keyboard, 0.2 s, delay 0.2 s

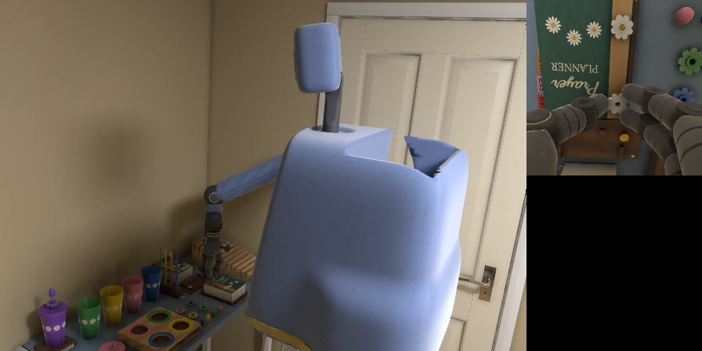R -167 943 1806, 0 100 -1, -50 -1 -87, 12, tips 0 -17 177, 15 17 178, -15 18 178. Base. Camera 1034, 2 26 97, 100 -6 0

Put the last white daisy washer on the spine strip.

> f4 x12
